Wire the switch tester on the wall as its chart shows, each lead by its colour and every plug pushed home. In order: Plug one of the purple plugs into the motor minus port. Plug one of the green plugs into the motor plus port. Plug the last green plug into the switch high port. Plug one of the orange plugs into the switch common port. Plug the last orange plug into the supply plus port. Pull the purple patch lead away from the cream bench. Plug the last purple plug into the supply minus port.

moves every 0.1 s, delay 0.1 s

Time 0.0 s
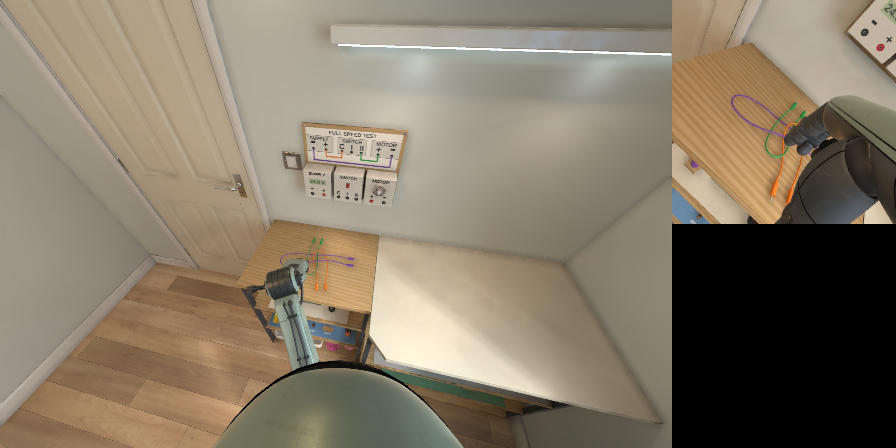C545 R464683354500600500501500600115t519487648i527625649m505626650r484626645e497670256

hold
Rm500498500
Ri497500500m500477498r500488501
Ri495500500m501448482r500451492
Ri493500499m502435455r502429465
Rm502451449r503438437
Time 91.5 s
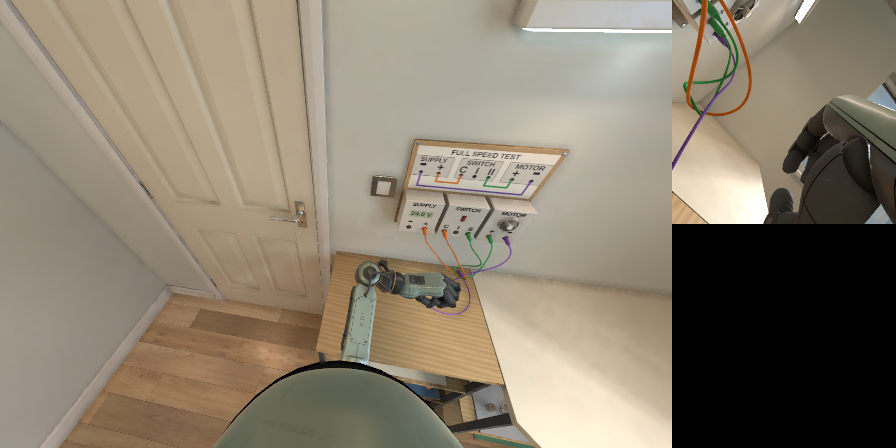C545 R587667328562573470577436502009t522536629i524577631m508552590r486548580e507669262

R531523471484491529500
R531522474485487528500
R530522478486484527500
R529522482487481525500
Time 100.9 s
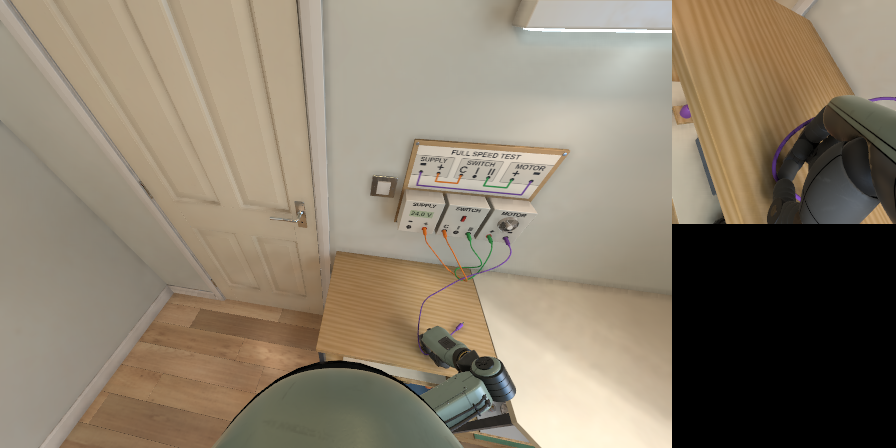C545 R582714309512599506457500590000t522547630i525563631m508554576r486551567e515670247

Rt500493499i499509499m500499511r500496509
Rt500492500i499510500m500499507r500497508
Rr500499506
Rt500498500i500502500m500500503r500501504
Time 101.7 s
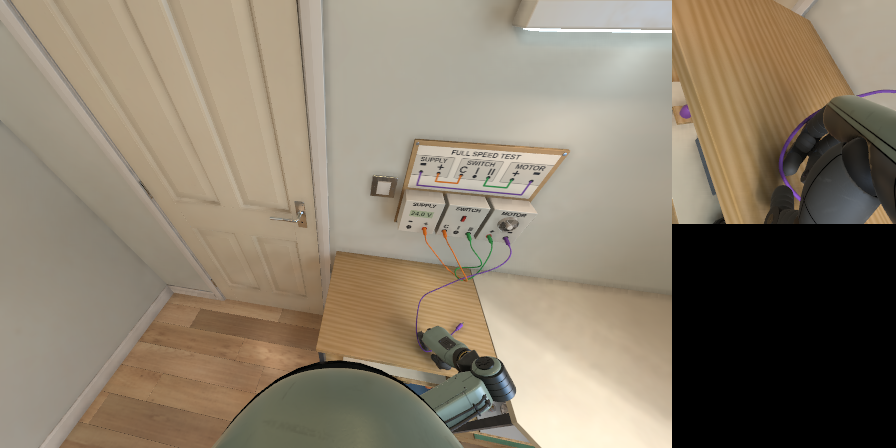C545 R582714309512599506457500590004t522539629i524573631m508552589r486549580e515670247

R511483507499499500500
R522480514499498501500
R533481520499496501500
R542484524499495502500
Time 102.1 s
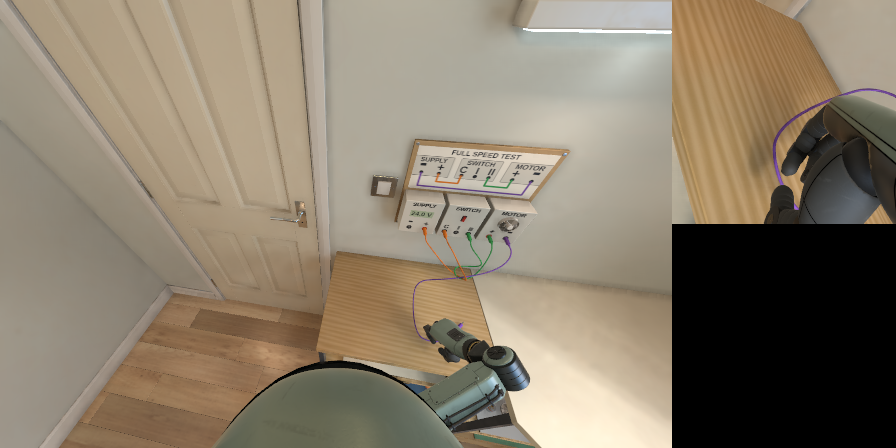C545 R589706313512599505455501589004t522539629i524573631m508553590r486549580e522669251

R546487527499494502500
R545490527500493501500
R541494524500494501500
R537498521500495501500
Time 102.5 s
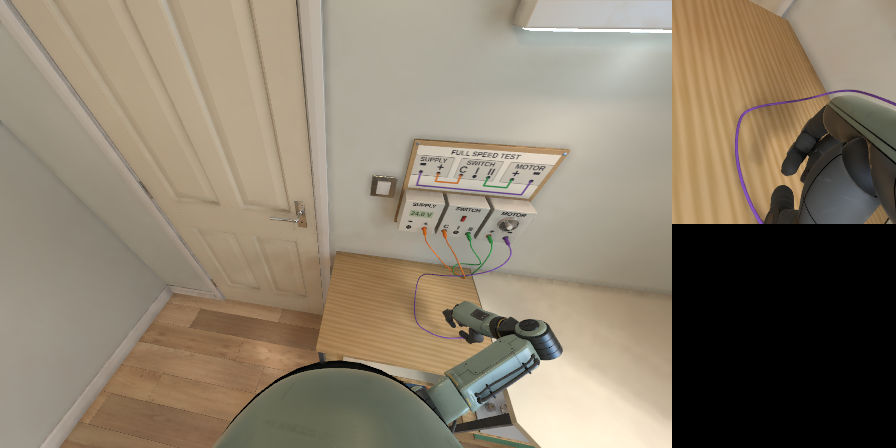C545 R608701325508600505446500584004t522539629i524573631m508553590r486549580e545659262

R529504516500496500500
R520508512500497500500
R510506506
R503501502500499499500
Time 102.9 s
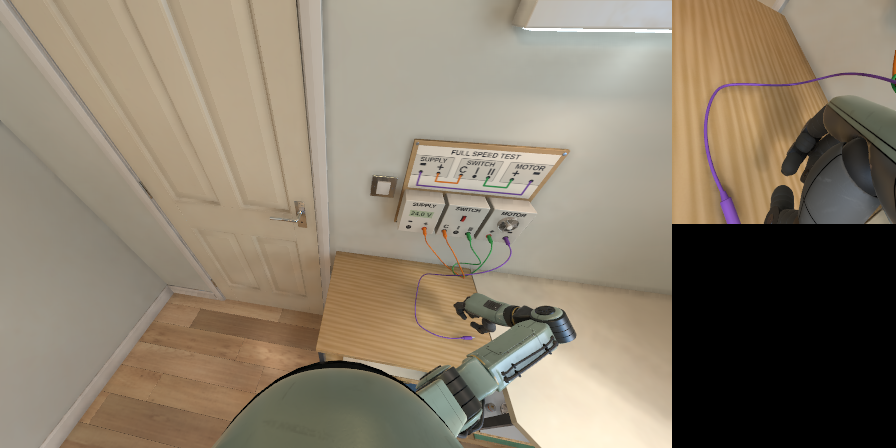C545 R619703331506600505441500581004t522539629i524573631m508553590r486549580e560648269

hold
hold
hold
R499504494500505500500
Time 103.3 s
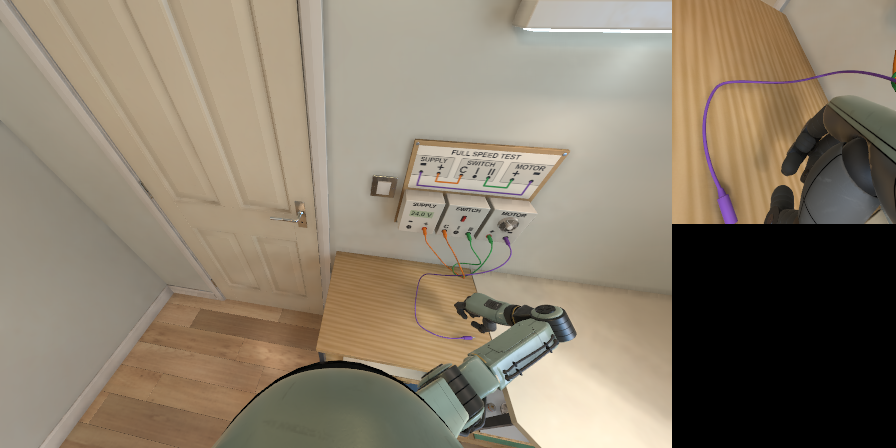C545 R620703332507600505441500581004t522539629i524573631m508553590r486549580e561648270

R498506489500509500500
R498506487500512500500
R498506488500514500500
R498507490500514499500
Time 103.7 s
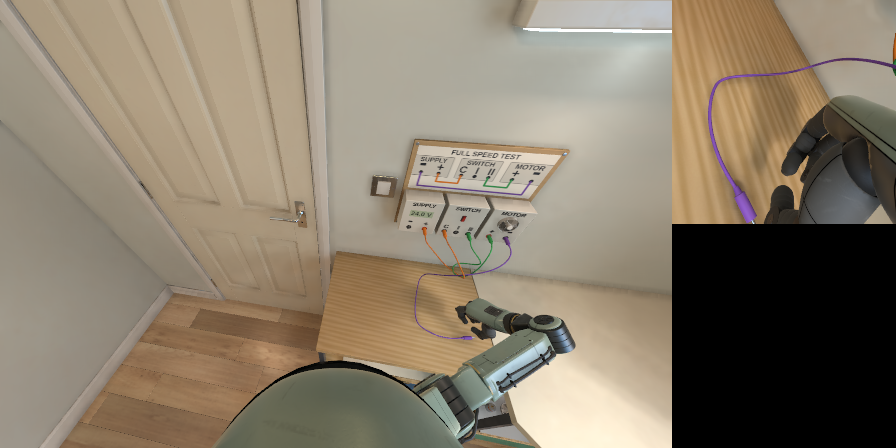C545 R619705327507600504453500589004t522539629i524573631m508553590r486549580e556652266

R499506491500514499500
R499506492501514500500
R499505493501514500500
R499506494500515500500
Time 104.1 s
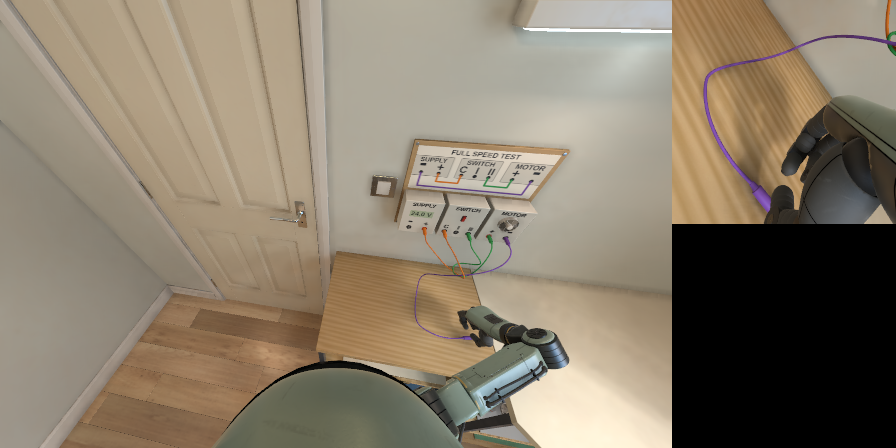C545 R619708323508600503474500596004t522539629i524573631m508553590r486549580e549658261

R499506495500514500500
R499507496500512499500
R499509497500510499500
R499512499500506500500
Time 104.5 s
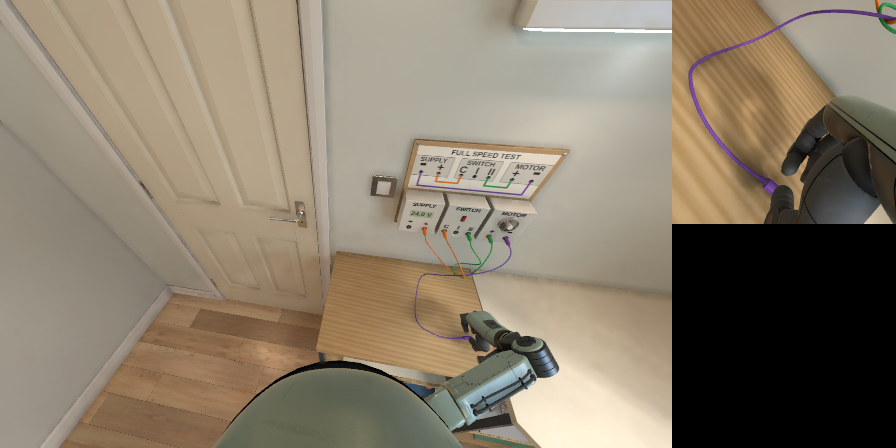C545 R618711321509600501494500600004t522539629i524573631m508553590r486549580e542661258

R500512500
R500511500
R500508500
hold
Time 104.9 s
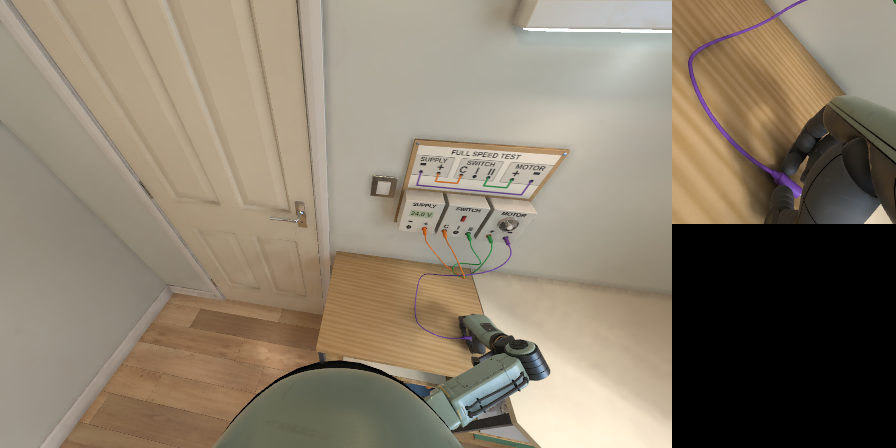C545 R618716321509600501497500600004t522539629i524573630m508553590r486549580e540662258

hold
Rt500502500i500499501
Rt500505500i500496501
hold
R499502499t500504500i500496501
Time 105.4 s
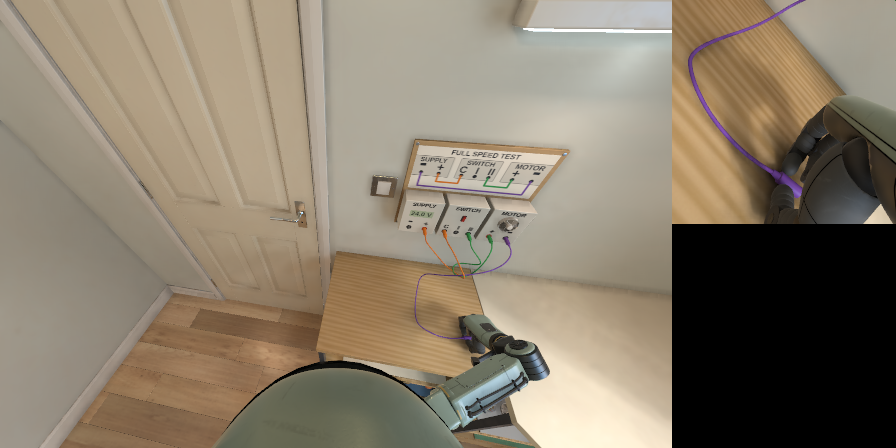C545 R618716321509600501497499600002t522541629i524572630m508553590r486549580e540662258

Rt500500499i500499500
Rt501504497i501496498m500500497r500500497
Rt501507496i501493496m500499496r500500496
Rt501508496i501493496
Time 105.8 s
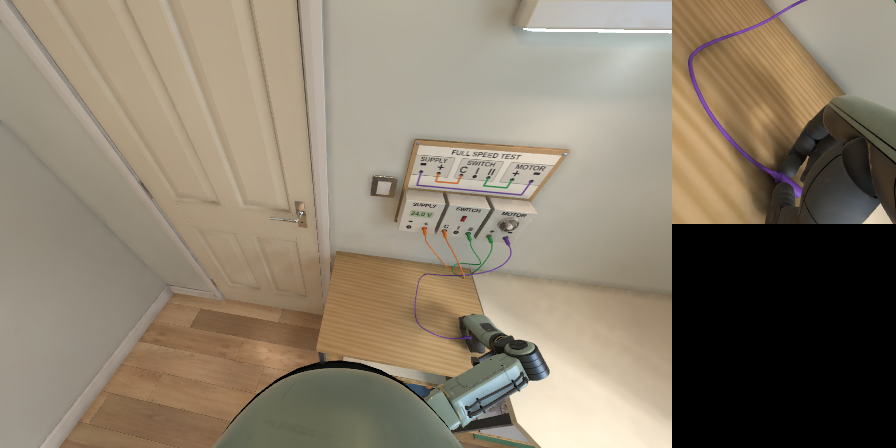C545 R618716321509600501497499600000t522543628i524570630m508553589r486549580e540662258

Rt501508497i501492497m500500496r500500497
Rm500500496r500500497
Rm500500496r500500497
Rm500500496r500500497
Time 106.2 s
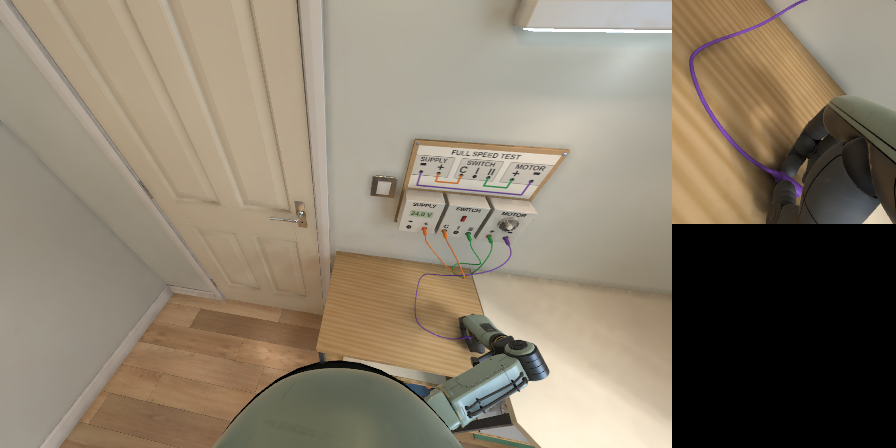C545 R618716321509600501497499600000t522544628i524569630m508552584r486549575e540662258

Rt501508497i501491496m500500496r500501497
R500501499
R499496499m500500497r500501497
R499490499
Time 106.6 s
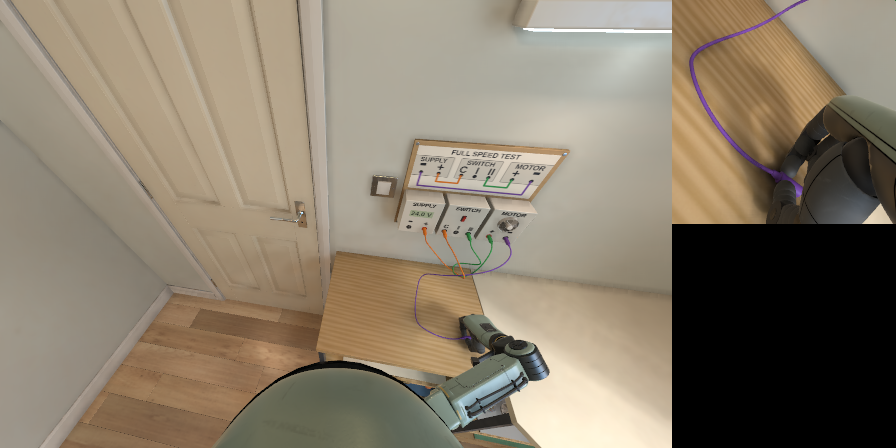C545 R618716321509600501497499600000t522545628i524569630m508552579r486550571e540662258

R498480498m500501498r500501497
R495471497500500498500
R491467495498499492500
R487467494495498486500i502492495m500501499r500501499
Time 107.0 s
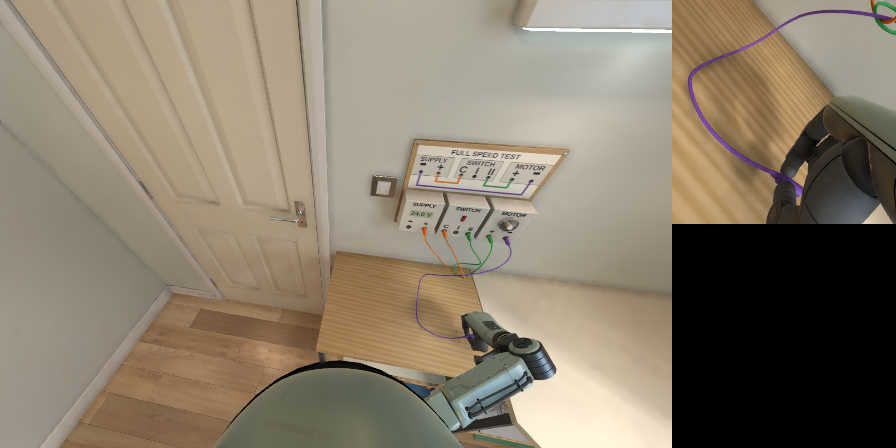C545 R617708320510599501497500600000t522545628i524568630m508553577r486551568e538663257

R484468494492497482500
R481468494490496478500
R479467495487496475500
R475466497484495474500
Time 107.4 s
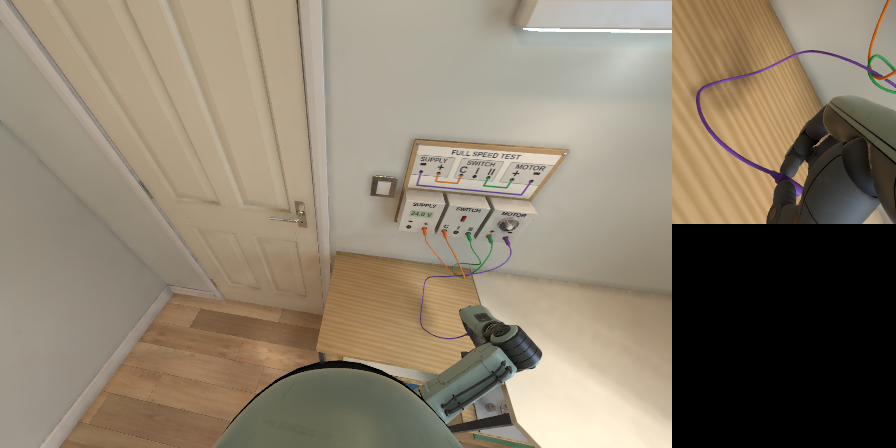C545 R612693317537593492494511599000t522545628i525569630m508554576r486552567e527667255

R472466499483494474500
R472469501482494475500
R473472504482494477500
R475474507483495479500
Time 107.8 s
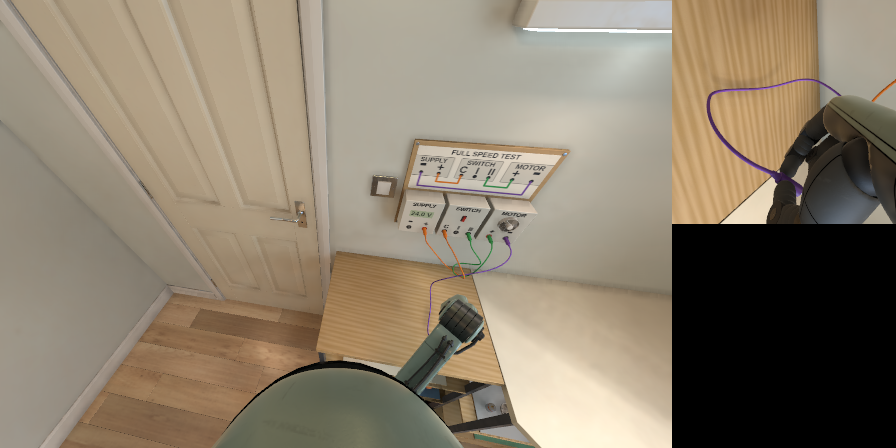C545 R602677315570567476496537593000t522545628i525569630m508554576r486552567e513670252

R476477510483495481500
R477479512483495481500
R478479514483495481500
R478480517482496481500
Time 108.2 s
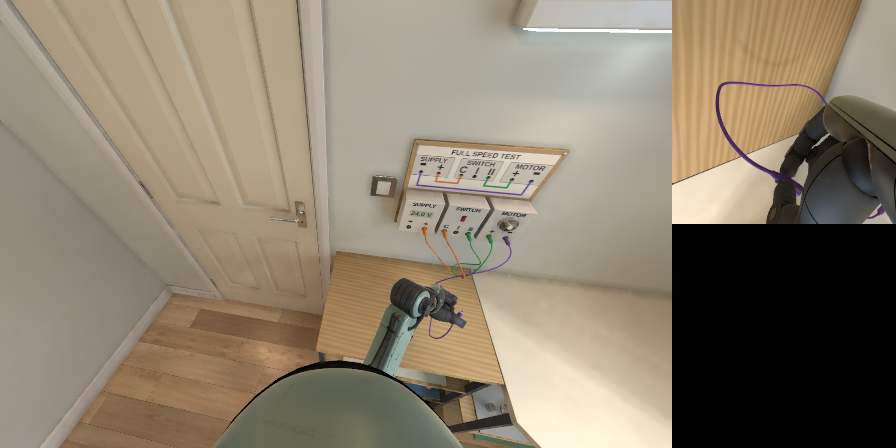C545 R591665319589535470504560580000t522545628i525569630m508554576r486552567e507670251

R478480520481497480500
R478479525479498478500
R479480528477500476500
R480482530477502476500
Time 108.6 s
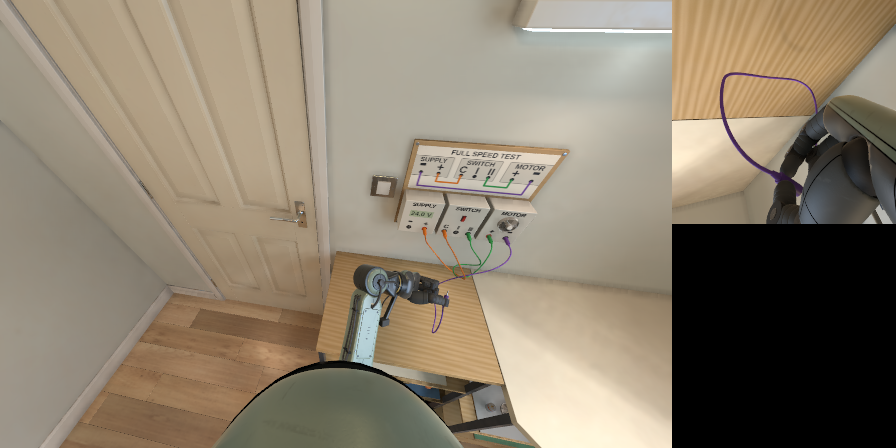C545 R582654328595497470522577561000t522545628i525569630m508554576r486552567e505670256

R482483531477503476500
R484484532476504477500
R486485533476505478500
R488486533477505478500
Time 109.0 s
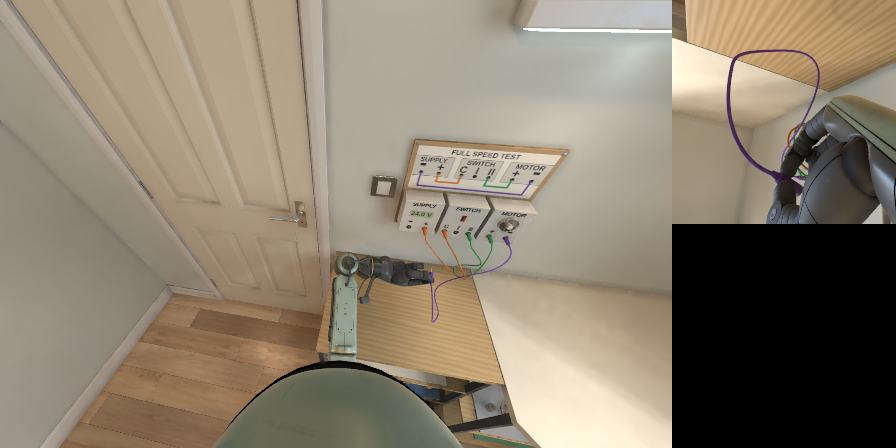C545 R573644342585453476553580530000t522545628i525569630m508554576r486552567e504667269

R490487533477505478500
R492488534477505479500
R494488536478506480500
R495488536480505482500t502507497i501491495
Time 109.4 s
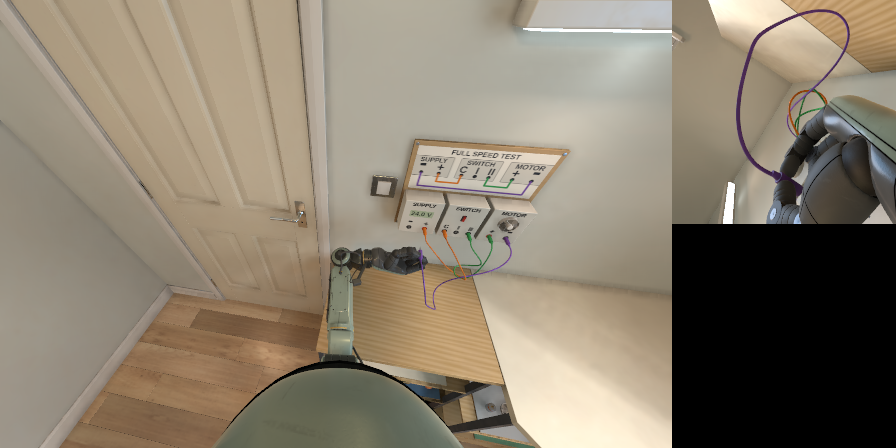C545 R567637358562422492578562499000t522545628i525569630m508554576r486552567e504663282

R496489534485504486500
R498492529492502492500
R500494522
R501496511
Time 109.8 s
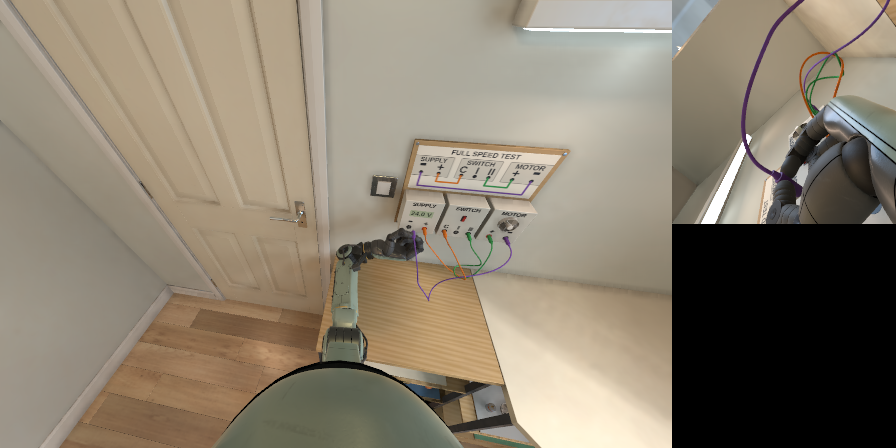C545 R564632373544410507589542481000t522544628i524568630m508554576r486552567e506655296

hold
R500500499
hold
hold
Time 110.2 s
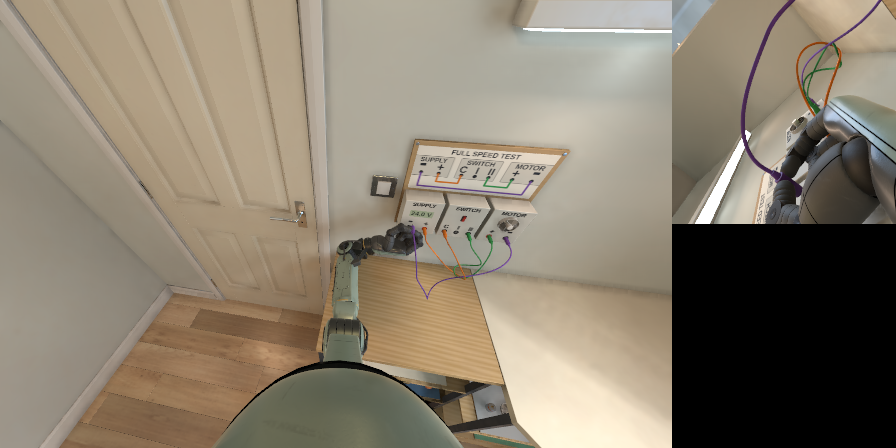C545 R565631376544410507589542482000t522544628i524568630m508554576r486552567e507653299

hold
R500503500
R500509500e500509499
R500516500e500519499
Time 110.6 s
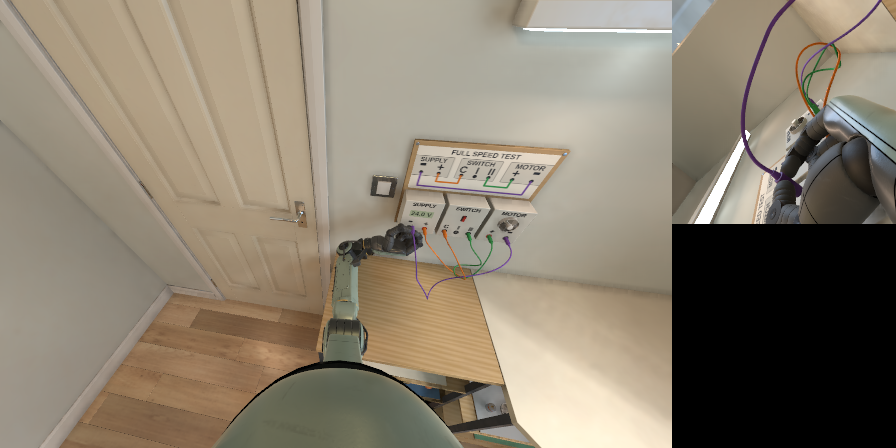C545 R565631376544410507589542482000t522544628i524568630m508554576r486552567e507653299

R500522500e500523499
R500523500e500522499
R500519500e500522499
R500512500e500515499
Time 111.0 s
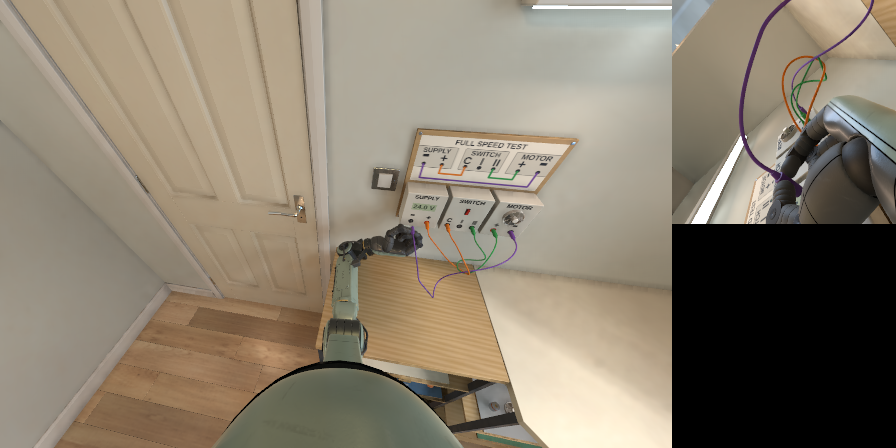C545 R565632376544410507589542482000t522544628i524568630m508554576r486552567e507654299

hold
hold
hold
hold
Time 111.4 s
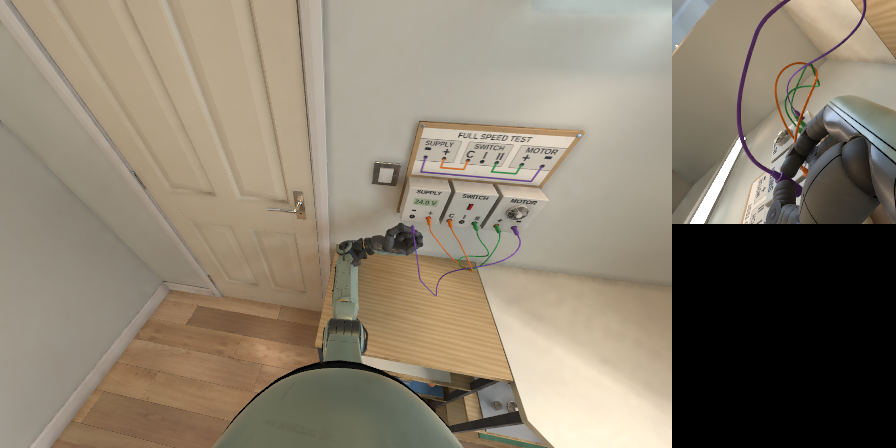C545 R565631376544410507589542482000t522544628i524568630m508554576r486552567e507654299

R502499507
R503498513
R504498515
R503499514
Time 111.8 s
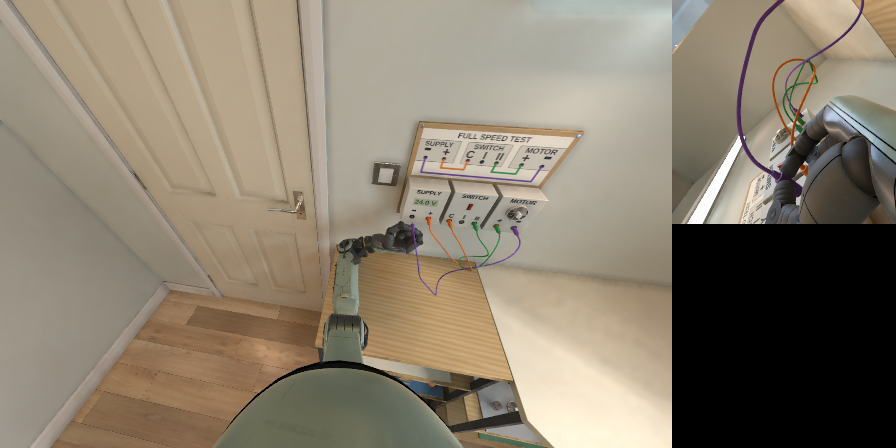C545 R565631379544410507589542482000t522544628i524568630m508554576r486552567e507651302

R502499511
R501500508
R501500506
R501500505
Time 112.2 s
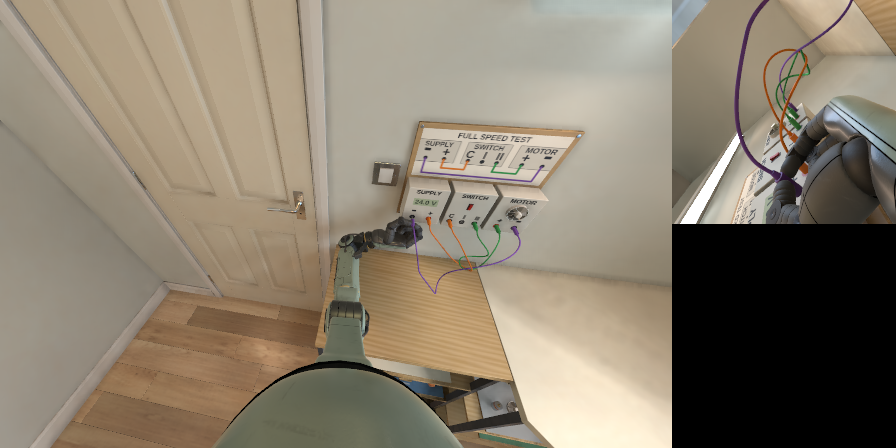C545 R566630384544410507589542482000t522544628i524568630m508554576r486552567e508646308

R501500504
R501501503
R500500502
hold
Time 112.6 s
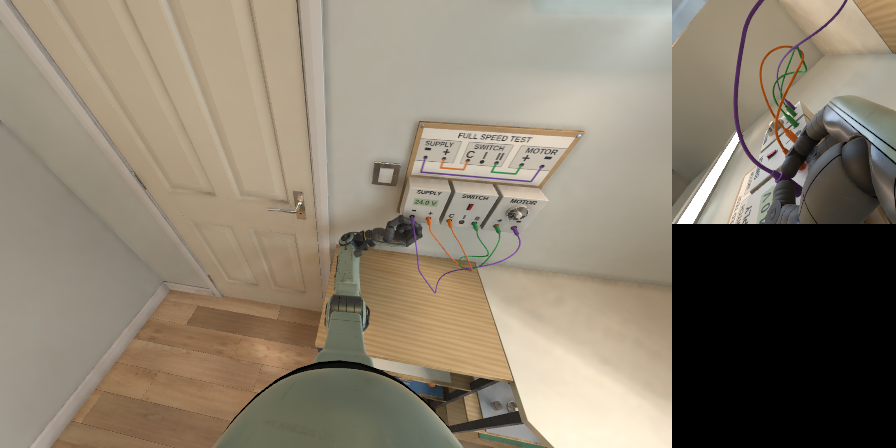C545 R567631386544410507589542482000t523544628i524568630m508554576r486552567e508644311

R500500501
hold
hold
hold
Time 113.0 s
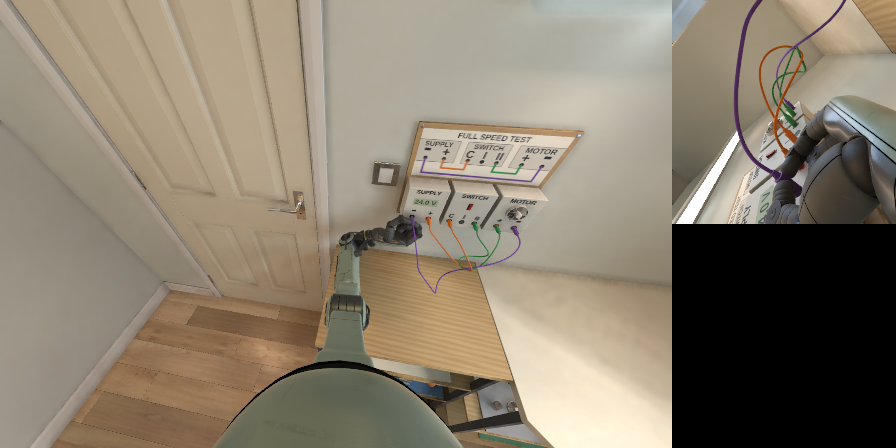C545 R567631386544410507589542482000t523544628i524568630m508554576r486552567e508644311

hold
hold
hold
R501501501t502509497i503489493r500500501
R501502503t503517492i504482488m500500501
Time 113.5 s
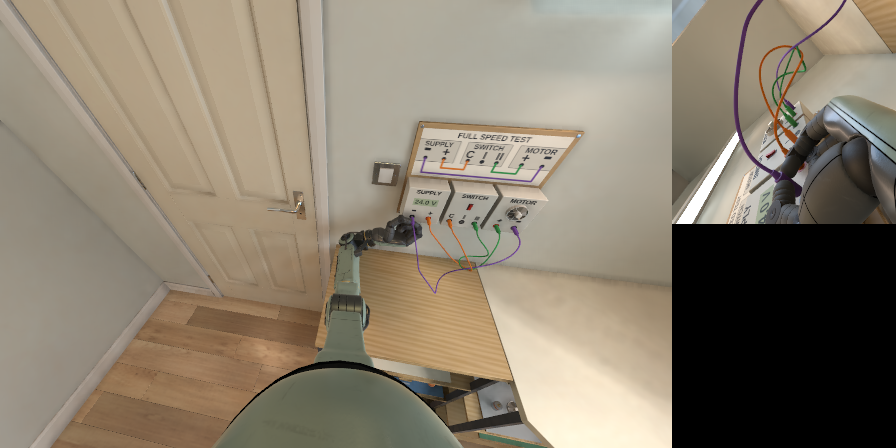C545 R567631386544410507589542482000t523544628i524568630m508554576r486552567e508644311

R500501505t504522488i505478484
R500500507t503522488
R501500509i505477484m500500499
R500501511r500500499
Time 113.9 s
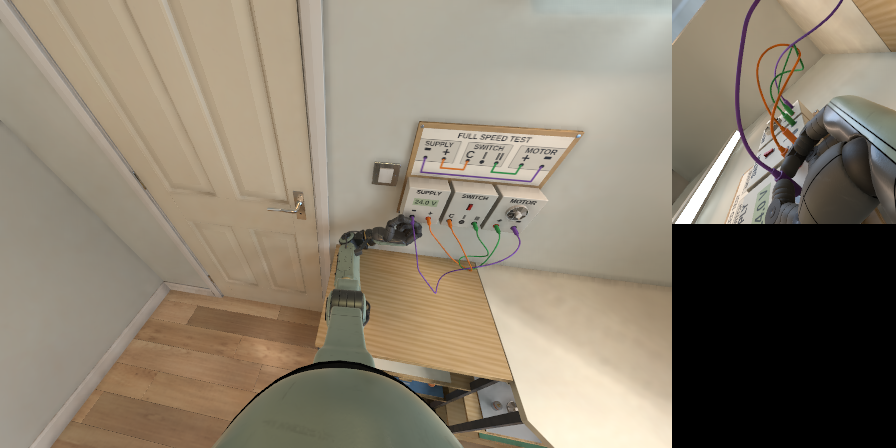C545 R567631388544410507589542482000t524545628i525568630m508554577r486552568e508641314

R500501512
R501501512
R501500512t501523486i505478486
hold
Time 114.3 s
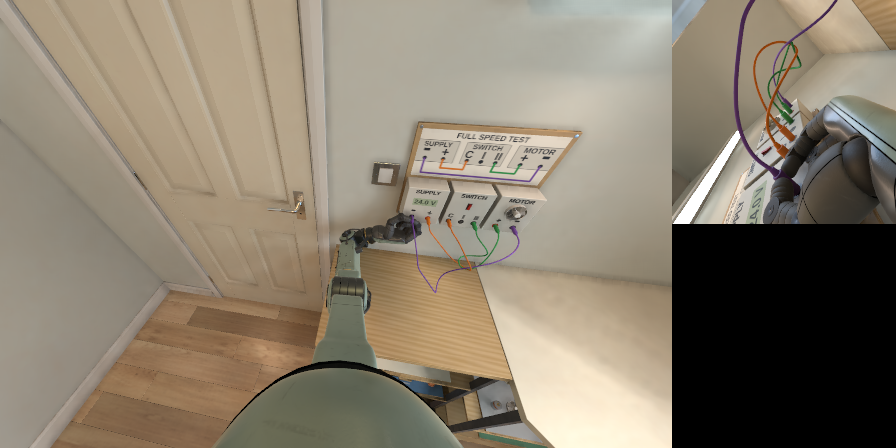C545 R567631391544410506589542481000t526545628i525568630m508554575r486552567e509635321

R500500507
R499500503
R499499502
hold
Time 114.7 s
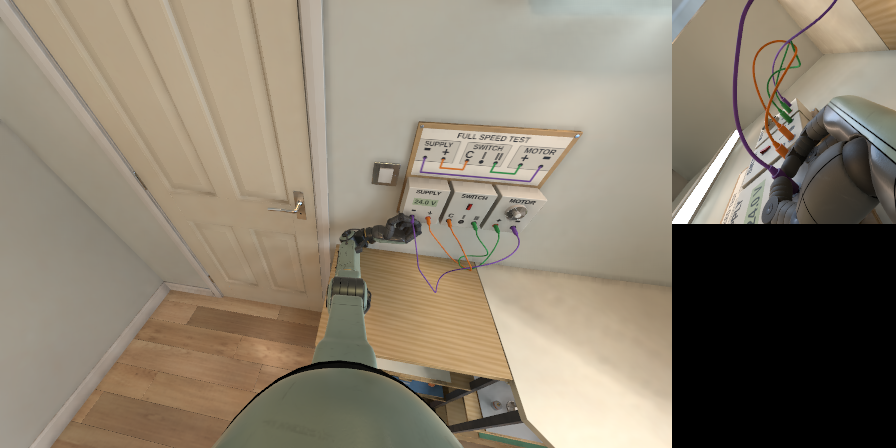C545 R567631390544410507589542481000t526546628i524569631m508554575r486552567e509637319

hold
R499500501t500517490i504482489
R499500499t500506497i501493497
R498502498t501500500i500499500
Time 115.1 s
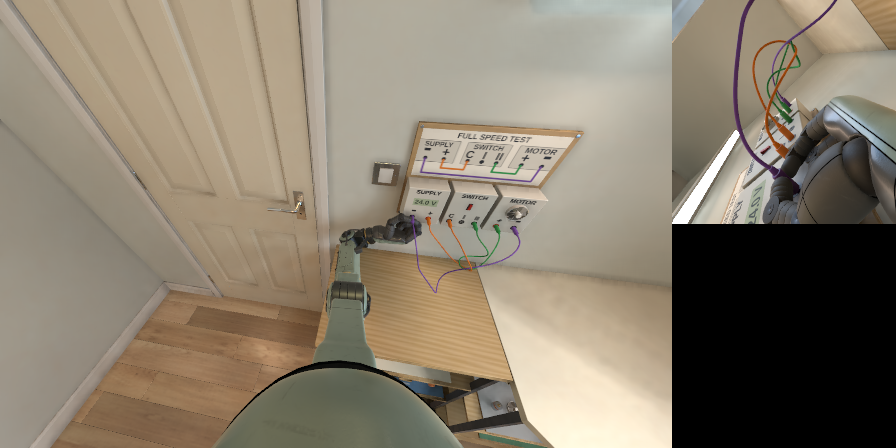C545 R567631390544410507589542481000t526546628i524569631m508554575r486552567e509638317

R496504497t501499500i500501500
R488509496
R479513495t500499499i500500499
R469512495t500497500i500502499
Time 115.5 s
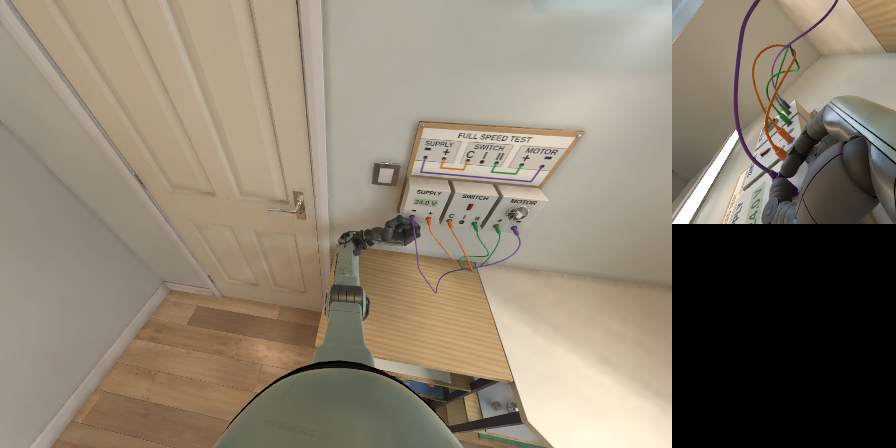C545 R565633388544410507589542482000t526545628i524571632m508554575r486552567e507639316

R463509494t498492500i499506499m500499506r500498505
R461504490t497493501i499506500m500499507r500499506
R464501485500500500500t497494501m500500507r500499506
R473500478m500500507r500499507
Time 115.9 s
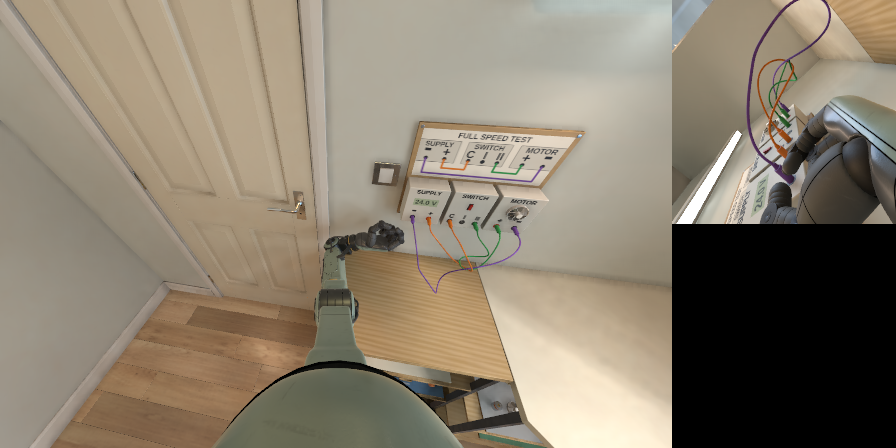C545 R550637385544411507589542482006t525539628i524575630m508553580r486550571e500643312

R482499473t499499500m500500507r500499506
R486500469r500499505
R486500466t499500500
R485500464
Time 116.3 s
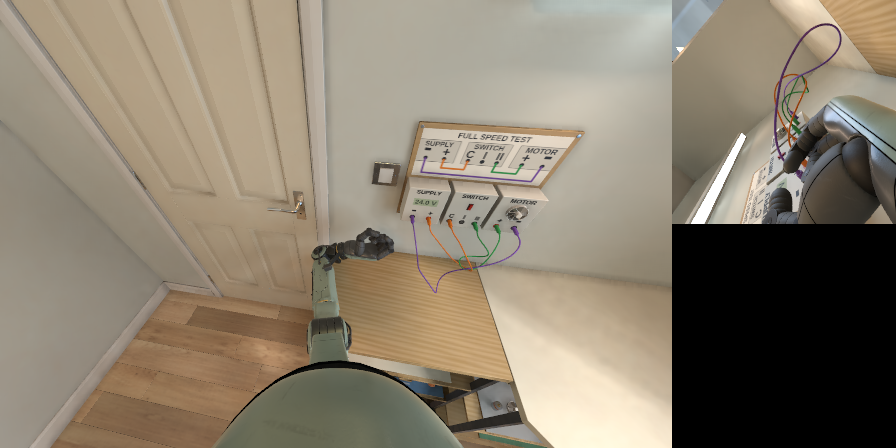C545 R540637374545411508589543482009t523536629i523577631m508553588r486549578e497654297

R485500464
R489500474
R495500489m499500501
hold
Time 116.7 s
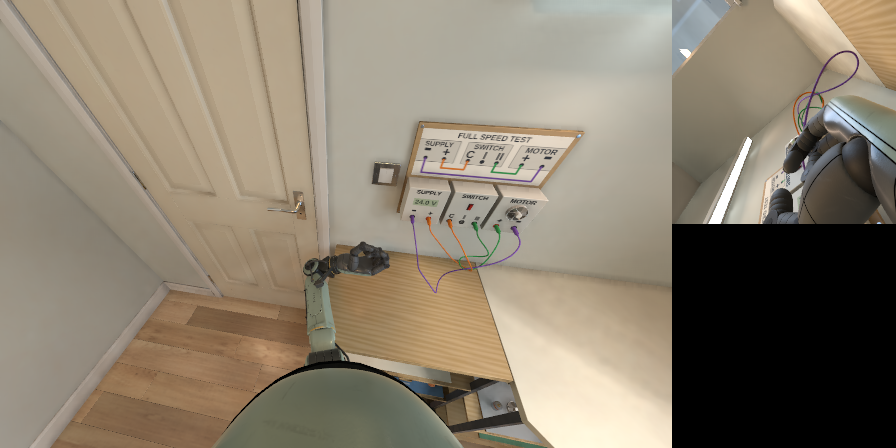C545 R534637360544411508589542482009t522536629i523577631m508553589r486549579e496663282

hold
hold
hold
Rr500500501
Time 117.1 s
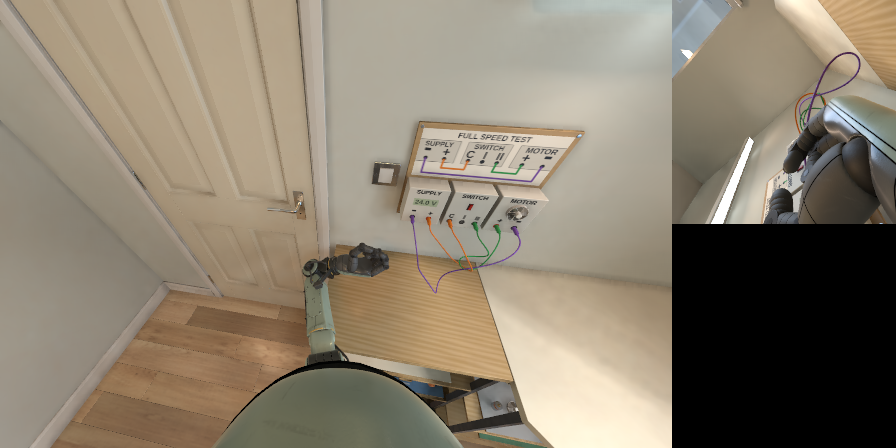C545 R534637359544411508589542482009t522536629i523577631m507553590r486549579e496663282

hold
hold
hold
hold
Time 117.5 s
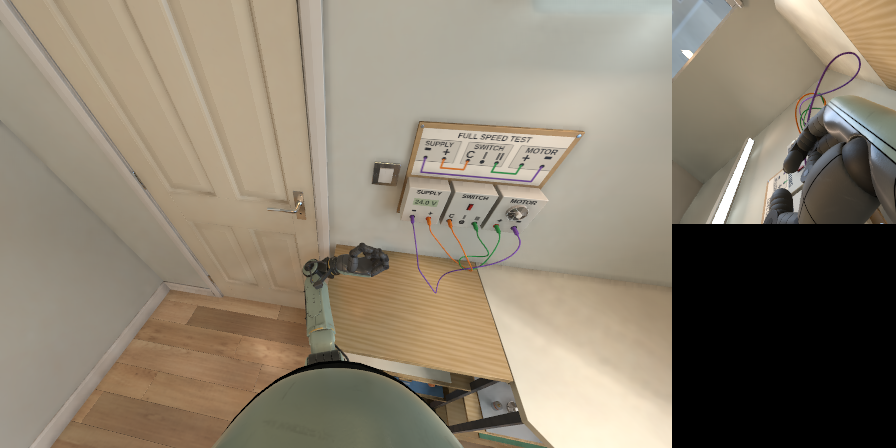C545 R534637359544410507589542482009t522536629i523577631m507553590r486549580e496663282

hold
hold
hold
hold
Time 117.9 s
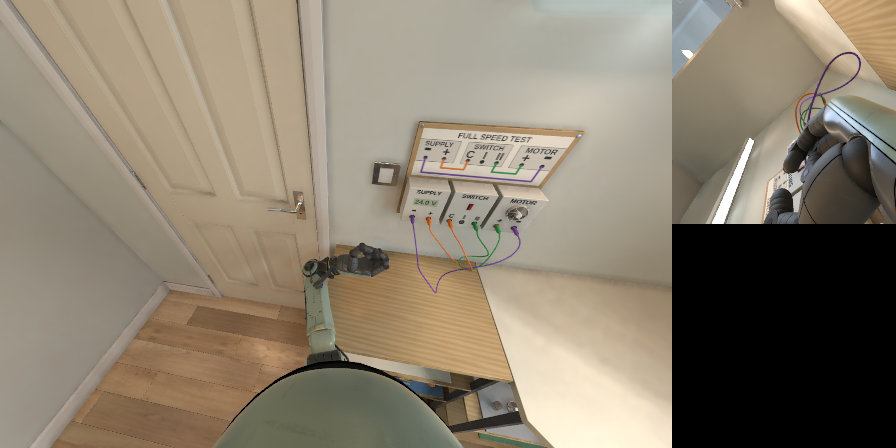C545 R534637359544410507589542482009t522536629i523577631m507553590r486549580e496663282

hold
hold
hold
hold
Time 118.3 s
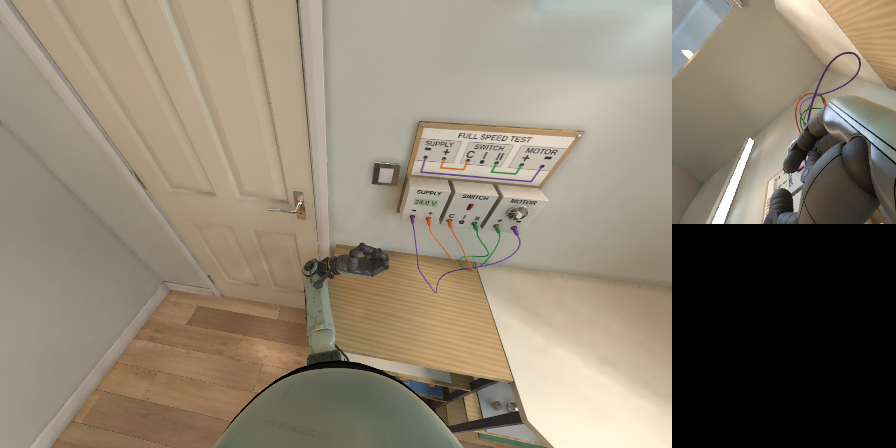C545 R534637359544410507589542482009t522536629i523577631m507553590r486549580e496663282

done
